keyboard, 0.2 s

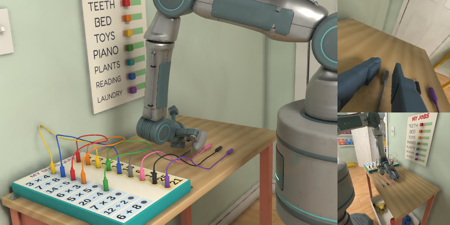R 70 497 1372, 54 39 75, 83 -9 -55, 28. Base. Camera 535, -2 29 96, 100 5 0

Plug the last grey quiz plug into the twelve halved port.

> d1 f4 w3 x10
